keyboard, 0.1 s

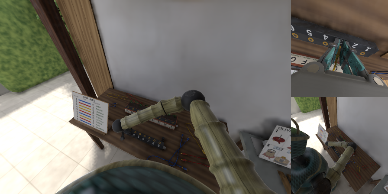R -144 792 442, 15 92 36, -92 -1 40, 12. Base. Head 23 42. Camera 858, 0 66 75, 100 0 0

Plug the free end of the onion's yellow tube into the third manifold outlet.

> f2 k1 x12
